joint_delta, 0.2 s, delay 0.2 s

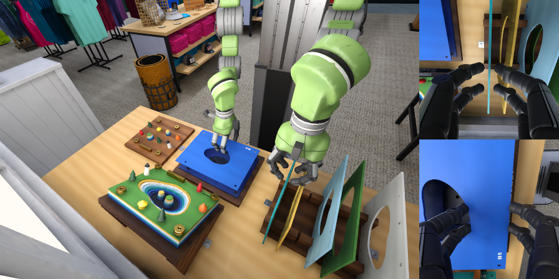R joints -25 14 -5 103 121 147 -35, 443 -29 78, -1 0 -100, -100 0 1, 55, tips 18 -36 146, 18 35 146, -18 36 146, -18 -36 146. L joints 3 8 70 34 122 145 29, 574 224 232, 0 -1 -100, 0 100 -1, 13, tips 18 15 146, 18 -15 146, -18 -15 146, -18 15 147. Torso joints 827. Base. Camera 873 235 622, -55 -44 -71, -54 83 -10

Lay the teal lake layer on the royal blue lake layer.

R500499498500506491507486t500522494i499469491m499467490r499533490 L499500490507506493506501t500500500i500499500m500500501r500500500 B500500500
